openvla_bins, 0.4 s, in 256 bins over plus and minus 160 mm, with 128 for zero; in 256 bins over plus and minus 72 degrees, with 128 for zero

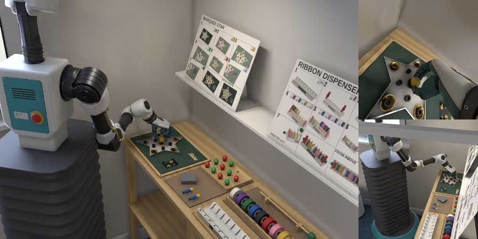R -88 91 2090, -1 87 49, 91 -19 36, 22, tips 15 29 124, 24 66 126, 7 66 126, -10 42 57, -22 42 51. Base. Camera 1160, 1 -87 -49

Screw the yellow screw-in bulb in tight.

128 128 128 128 128 128 64 127 119 130 129 136 130 128 135 130 128 128 128 128 128 128 128 128 128
